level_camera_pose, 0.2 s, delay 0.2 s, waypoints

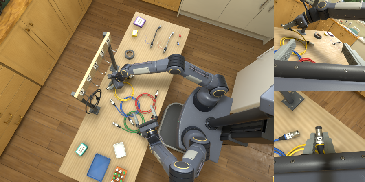R -199 1148 364, -59 77 -25, -40 0 92, 17. L 32 1024 169, -33 7 94, 85 -41 33, 110. Base. Camera 1222, -1 96 28, 100 1 0
R450787341441577475460500592017 L508756292467507594585459533110 B500500500

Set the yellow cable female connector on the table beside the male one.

R456781344439577482472500596000
